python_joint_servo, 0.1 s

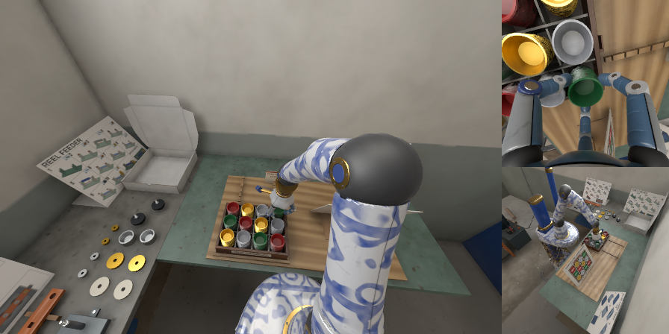R joints -5 18 7 124 -4 29 59, 457 79 924, 15 3 -99, 71 -70 9, 45, tips 0 -30 146, 26 15 146, -27 16 146. Torso joints 537. Base. Camera 23 158 1566, 73 6 -68, 8 -100 0
arm.servo_j([-0.091, 0.317, 0.115, 2.167, -0.069, 0.506, 1.026])
arm.gripper.move(0.045)
arm.move_thumb(0.000, -0.030, 0.146)
arm.move_index(0.026, 0.015, 0.146)
arm.move_middle(-0.027, 0.016, 0.146)
torso.move(0.537)
base.move(0.000, 0.000, 0.000)

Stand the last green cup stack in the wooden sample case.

arm.servo_j([-0.101, 0.354, 0.106, 2.179, -0.079, 0.456, 1.037])
arm.gripper.move(0.030)
arm.move_thumb(0.000, -0.014, 0.139)
arm.move_index(0.006, 0.004, 0.137)
arm.move_middle(-0.006, 0.002, 0.135)
